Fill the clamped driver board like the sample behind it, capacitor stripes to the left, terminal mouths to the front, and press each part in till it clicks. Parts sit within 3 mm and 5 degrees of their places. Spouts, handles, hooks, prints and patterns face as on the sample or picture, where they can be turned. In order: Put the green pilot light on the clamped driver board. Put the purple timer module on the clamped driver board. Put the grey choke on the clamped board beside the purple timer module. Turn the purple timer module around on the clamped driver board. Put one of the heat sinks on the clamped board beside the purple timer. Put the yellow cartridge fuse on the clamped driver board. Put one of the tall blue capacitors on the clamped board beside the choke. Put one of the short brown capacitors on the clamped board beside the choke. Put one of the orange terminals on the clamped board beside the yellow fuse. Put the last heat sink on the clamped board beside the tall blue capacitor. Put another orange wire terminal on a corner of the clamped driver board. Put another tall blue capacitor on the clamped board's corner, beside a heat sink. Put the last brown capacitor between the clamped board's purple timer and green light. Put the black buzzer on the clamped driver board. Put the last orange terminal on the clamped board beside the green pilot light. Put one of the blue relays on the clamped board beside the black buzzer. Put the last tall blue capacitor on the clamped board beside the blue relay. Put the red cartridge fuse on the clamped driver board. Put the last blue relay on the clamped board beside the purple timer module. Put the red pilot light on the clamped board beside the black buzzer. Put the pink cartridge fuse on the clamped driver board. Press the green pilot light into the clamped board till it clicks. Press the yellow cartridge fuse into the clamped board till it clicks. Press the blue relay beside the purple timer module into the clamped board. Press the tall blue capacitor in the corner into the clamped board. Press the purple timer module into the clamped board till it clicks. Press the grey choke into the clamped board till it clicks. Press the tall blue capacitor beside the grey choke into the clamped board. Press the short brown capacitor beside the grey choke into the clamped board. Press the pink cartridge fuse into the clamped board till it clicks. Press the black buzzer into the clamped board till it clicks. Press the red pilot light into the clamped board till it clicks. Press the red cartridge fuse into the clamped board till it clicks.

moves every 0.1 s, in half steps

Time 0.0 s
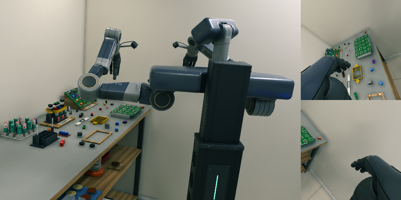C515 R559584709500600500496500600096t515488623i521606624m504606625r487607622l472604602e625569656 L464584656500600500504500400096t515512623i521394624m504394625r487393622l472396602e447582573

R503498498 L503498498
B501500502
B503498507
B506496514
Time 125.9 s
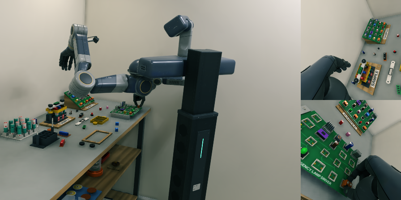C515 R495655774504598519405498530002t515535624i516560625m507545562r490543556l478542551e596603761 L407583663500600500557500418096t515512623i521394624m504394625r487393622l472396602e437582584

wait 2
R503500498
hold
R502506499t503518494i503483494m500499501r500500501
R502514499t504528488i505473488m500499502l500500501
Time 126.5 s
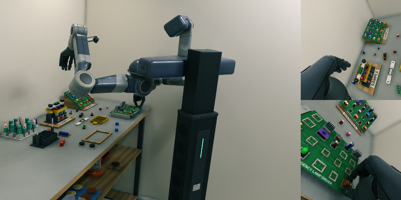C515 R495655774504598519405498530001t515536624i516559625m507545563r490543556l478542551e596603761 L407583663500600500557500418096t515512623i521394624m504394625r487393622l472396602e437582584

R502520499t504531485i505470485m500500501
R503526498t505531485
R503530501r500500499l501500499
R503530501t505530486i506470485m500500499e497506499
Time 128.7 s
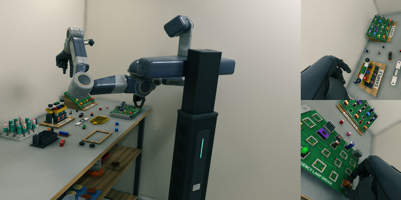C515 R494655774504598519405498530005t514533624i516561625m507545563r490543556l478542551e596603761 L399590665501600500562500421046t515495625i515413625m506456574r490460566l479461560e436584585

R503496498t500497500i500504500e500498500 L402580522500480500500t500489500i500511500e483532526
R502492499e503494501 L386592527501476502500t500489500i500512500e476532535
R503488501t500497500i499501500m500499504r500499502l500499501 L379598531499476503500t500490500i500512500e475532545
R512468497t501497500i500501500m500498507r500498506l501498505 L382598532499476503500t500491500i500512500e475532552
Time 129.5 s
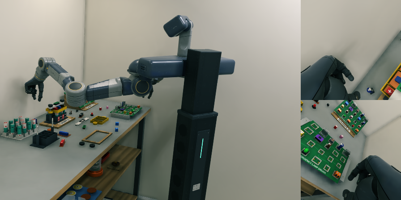C515 R508635771503599517405498531011t514528624i516566625m506543572r490541562l478540556e607594759 L356631676502600500582499443009t516472623i516440623m506456574r490460565l478461559e427598603

R620420476492502502500m500500502r500500502l500500502 L484594505t501487497i501511497m500500499l500500499e506546510
R625442476491500501500m500500502r500500502 L497590499t503472490i504523490m500500497r500499498l500500498e509546504
R625468476491500501500r500500502l500500502 L502582499t499503501i499494501m500500501r500500501l500500501e511544503
R624488474491502501500r500500502 L502564499m500500502e509534504
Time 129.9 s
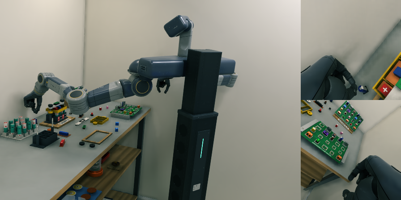C515 R535625766502599511405498532011t514528624i515566625m507543574r490541565l478540558e631591746 L354650676500600500583500444000t516464622i516443623m506456573r490460565l479461559e429608605

R624498474491502501500l501500501 L502538499m500500502
R625500476491502501500r500499501 L502516499
R627502475492502502500l501499501
R624500474492502502500
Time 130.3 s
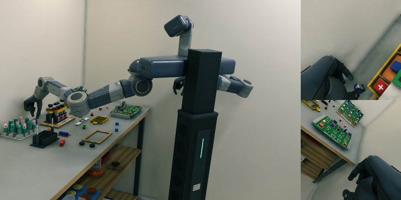C515 R561625761501600506406498534011t514528624i515566625m507543574r490540566l479539560e650600721 L354654676500600500583500444013t515473624i515434625m506456574r490460566l479461560e430611605

R620500476491500501500e521572400
R608500479491500501500e487606434
R590502484e463610468
R565502488494502501500e463580489
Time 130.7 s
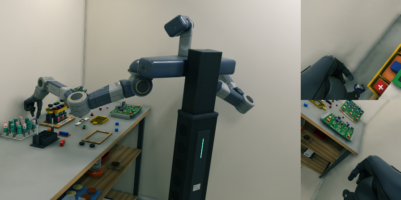C515 R582625756499600502406499535011t514528624i515566625m507543574r490540566l479539560e649619705 L354654676500600500583500444014t515473624i515434625m506456574r490460566l479461560e430611605

R537502492e478540499
R517502497e490514503
R506500499499500498500e496502505
hold
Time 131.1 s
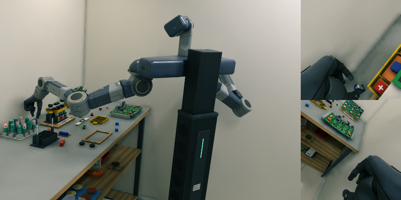C515 R586625756500600500406500535011t514528624i515566625m507543574r490540566l479539560e646625704 L354653676500600500583500444014t515473624i515434625m506456574r490460566l479461560e430611605

hold
hold
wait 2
L503498498
hold
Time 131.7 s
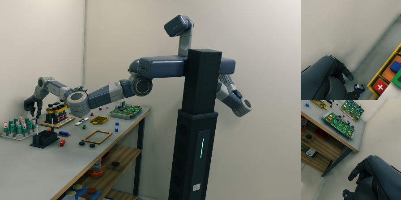C515 R586625756500600500406500535011t514528624i515566625m507543574r490540566l479539560e646625705 L355654676500600500583500444014t515473624i515434625m506456574r490460566l479461560e430611605

hold
hold
L502506496
L503514494502500499500
L501518495
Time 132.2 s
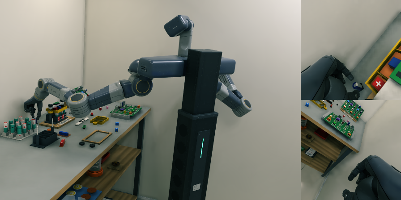C515 R586625756500600500406500535011t514528624i515566625m507543574r490540566l479539560e646625705 L355656675500600500583500444014t515473624i515434625m506456574r490460566l479461560e430612604

L501518497
L503516501
L503510501
L502504499
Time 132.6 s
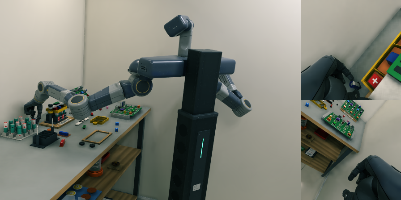C515 R586625756500600500406500535011t514528624i515566625m507543574r490540566l479539560e646625705 L355659675500600500583500444014t515473624i515434625m506456574r490460566l479461560e431614605

hold
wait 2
Lt500494500i500503500
L502500499
Lt500494500i500504500
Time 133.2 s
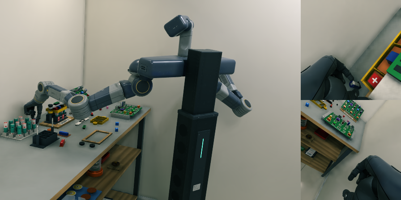C515 R586625756500600500406500535011t514528624i515566625m507543574r490540566l479539560e646625705 L355659675500600500583500444008t515469625i515435625m506456574r490460566l479461560e431614605

Lt500495500i500504500
Lt500495500i500504500
Lt500499500i500501500
L502492499t501496498i501504498m500500499r500500499l500500499
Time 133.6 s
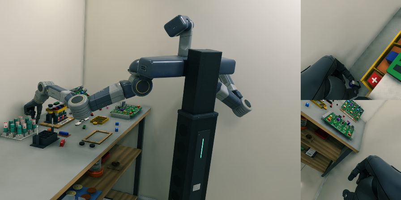C515 R586625756500600500406500535011t514528624i515566625m507543574r490540566l479539560e646625705 L355659675500600500583500444004t515466625i515438626m506456574r490460566l479461560e431614605

L502482499t501491497i501509497m500500497r500500497l501500497
L500462500t501489496i501510497
L502444499t501490497m500500497r500500497l501500497e489470497
L502434499m500500497r500500497l501500497e488462495
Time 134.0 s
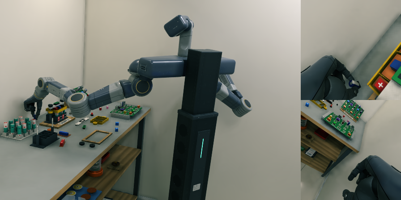C515 R585625756500600500406500535011t514528624i515566625m507543574r490540566l479539560e646625705 L355652676500600500583500444003t515465624i515439625m506456571r490460563l479461557e430610604

L503430498500502500500m500500497r500500497
L512430505500510500500m500500497r500500497l500500498
L524430514500520500500
L547428528500538500500m500500497r500500497l500500498
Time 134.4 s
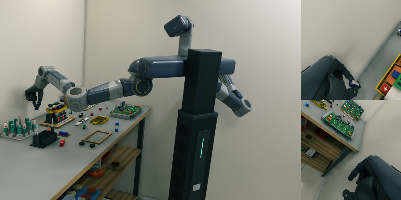C515 R586625756500600500406500535011t514528624i515566625m507543574r490540566l479539560e646625705 L357637677500600500578500438003t515465624i515439625m506456568r491460560l479461554e428604604

L569430543500556500500
L584436553499566498500m500500497r499499498l500499498e491476512
L591446558499572498500e489476520
L594464559500574500500t500491497m500499498l500499499
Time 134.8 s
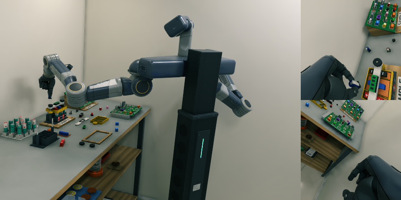C515 R586625756500600500406500535011t514528624i515566625m507543574r490540566l479539560e646625705 L374623688500600499542499409003t515465624i515439625m507456564r490460557l479460552e426599606

L597484559502574499500m500499498r500498499l500499499
L597496559501574497500
L595498560499572498500e489500553
L595500560499572498500e490498562
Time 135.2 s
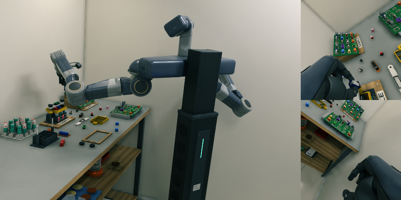C515 R586625756500600500406500535011t514528624i515566625m507543574r490540566l479539560e646625705 L395621701500600499487499401003t515465624i515439625m507455563r490458556l478459551e424600615

L597498559502572499500e491498568
L597498559502574499500e493492576
L596500558500574500500
L594500559499572498500
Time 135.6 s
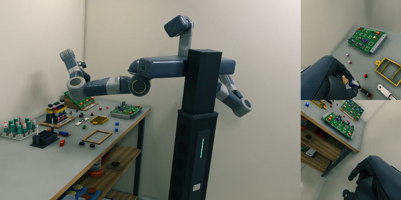C515 R586625756500600500406500535011t514528624i515566625m507543574r490540566l479539560e646625705 L415621715500600499436500423003t515465624i515439625m507455563r490458556l478459551e423599631

L594500559499572498500
L596498558500572500500e518482603
L596498558502572499500e526476605
L594500559500572500500e539472611
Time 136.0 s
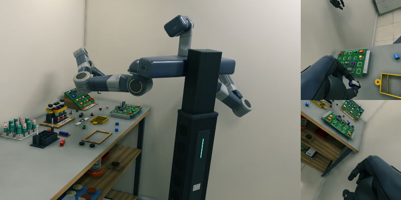C515 R586625756500600500406500535011t514528624i515566625m507543574r490540566l479539560e646625705 L436621728500600499405500467003t515465624i515439625m507455563r490458556l478459551e426595654

L593508557500570500500e552480613
L583528551500566500500e560492599
L568552541502558499500e558504584
L546574527502540499500e543516554
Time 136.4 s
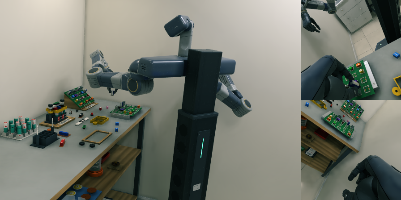C515 R586625756500600500406500535011t514528624i515566625m507543574r490540566l479539560e646625704 L454628740500600499401500516003t515465624i515439625m507455563r490458556l478459551e438593675

L525588511500522500500
L508590502
L501580497
L500552496503500501500
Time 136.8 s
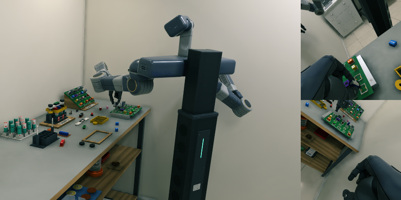C515 R586625756500600500406500535011t514528624i515566625m507543574r490540566l479539560e646625704 L457647742500600499403500526003t515465624i515439625m507455563r490458556l478459551e442601679

L501526497
L499510498
L499502498500500500500
hold
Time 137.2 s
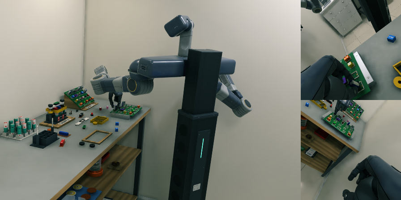C515 R586625756500600500406500535011t514528624i515566625m507543574r490540566l479539560e646625704 L457650742500600499404500526003t515465624i515439625m507455563r490458556l478459551e442603678

hold
hold
L500498496
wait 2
L498498497
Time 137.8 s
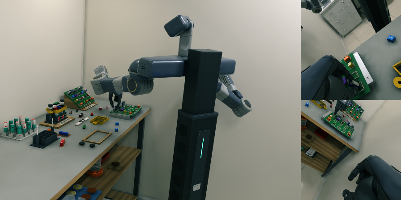C515 R586625756500600500406500535011t514528624i515566625m507543574r490540566l479539560e646625704 L457650742500600499404500526003t515465624i515439625m507455563r490458556l478459551e442603678

hold
hold
L499504498499502498500
L499510498498504497500
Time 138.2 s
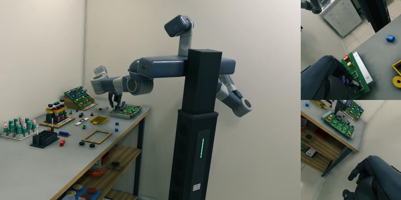C515 R586625756500600500406500535011t514528624i515566625m507543574r490540566l479539560e646625704 L457651742501600499404501527003t515465624i515439625m507455563r490458556l478459551e443603679

L499512498498504497500
L498510497
L500508496
L500506496
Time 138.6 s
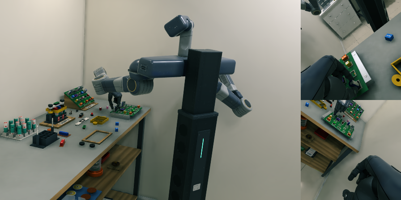C515 R586625756500600500406500535011t514528624i515566625m507543574r490540566l479539560e646625704 L457653742502600498404502529003t515465624i515439625m507455563r490458556l478459551e444603680

hold
hold
L501508497t502485495i503516494m500500501
L501514497t503477491i504523490
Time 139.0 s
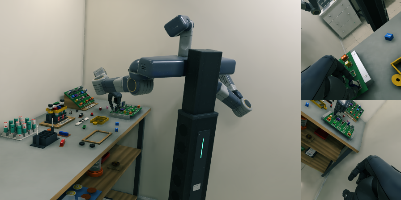C515 R586625756500600500406500535011t514528624i515566625m507543574r490540566l479539560e646625704 L457654742502600498404502529003t515465624i516439625m507455563r490458556l478459551e444604680

L499518498r500499500
L499522498l500499500
L498524497m500500499
L498524497t503477490i504522491
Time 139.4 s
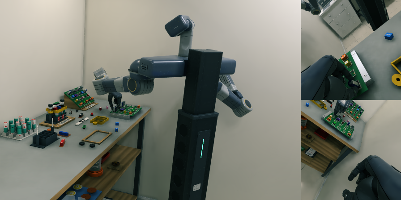C515 R586625756500600500406500535011t514528624i515566625m507543574r490540566l479539560e646625704 L457654742502600499404502529002t515464624i516440624m507455563r490457556l478458551e444604680

hold
hold
L498522497
hold
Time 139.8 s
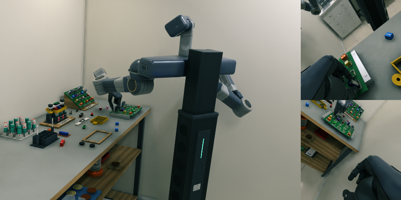C515 R586625756500600500406500535011t514528624i515566625m507543574r490540566l479539560e646625705 L457654742502600499404502529002t515464623i516440624m507455562r490457556l478458551e445604680

hold
L498508497t502488496i502511496
L498498497t500500501i500501500
L498498497t500501500i500499500
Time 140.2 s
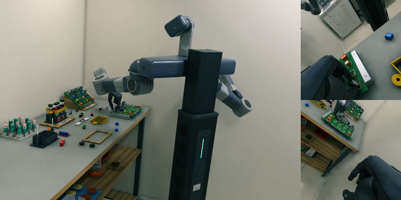C515 R586625756500600500406500535011t514528624i515566625m507543574r490540566l479539560e646625705 L457654742502600498404502529004t515466624i516438625m507455562r490457556l478458551e444604680

L500498496t500502500i500498500
Lt500503499i500497500
Lt500504500i500497500
Lt500505500m500500501r500500501l500500501
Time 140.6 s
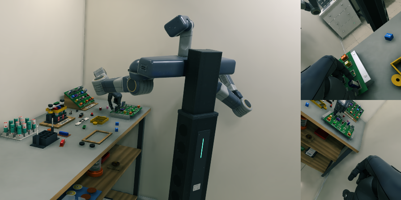C515 R586625756500600500406500535011t514528624i515566625m507543574r490540566l479539560e646625704 L457654741502600498404502529010t514469623i516435625m507455562r490457556l478458551e444604680

L499498498t500505500m500501505r500501502l501502503
L500488496500498500500t500504501i499498501m500502507r500503504l501503504
L500480488501492502500m500502508r500503504l500501504e480494482
L501484469501476502500t501502501i500498501m500500505r500501502l500500503
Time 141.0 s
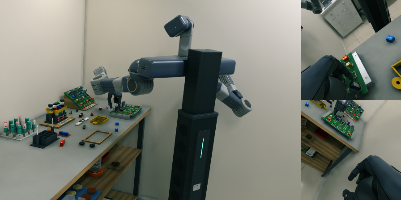C515 R586625756500600500406500535011t514528624i515566625m507543574r490540566l479539560e646625704 L457651740501600498403501524015t514474624i515432626m507457571r490460561l478460556e442603678

L499492450500460500500i500499500m499499504r500500502l500500503
L494496434502444499500m499500502r500501503
L489498425502434499500m500500502r500500502e454552369
L476498431502430499500r500500502l501500502e468542373
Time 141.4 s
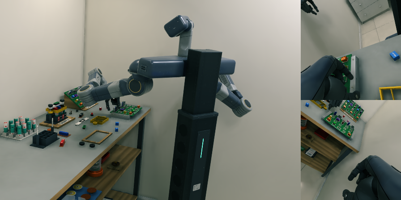C515 R586625756500600500406500535011t514528624i515566625m507543574r490540566l479539560e646625705 L455651726501600500402501481016t515475625i515431626m506457574r490460563l478460558e431613654

L458498443500430500500r500500502
L434500462500430500500r500500502
L410500481500430500500
L383500498500430500500e495496456
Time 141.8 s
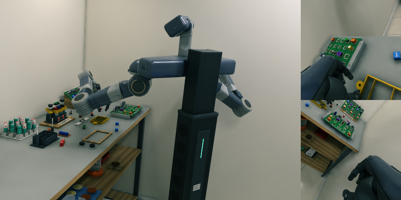C515 R586625756500600500406500535011t514528624i515566625m507543574r490540566l479539560e646625705 L439651720501600500425501433016t515475625i515431626m507457574r490460566l479460560e429619633

L363500515498430501500e491482480
L344498530498430501500l500501500e487470510
L336500540499432503500
L355506541499442503500
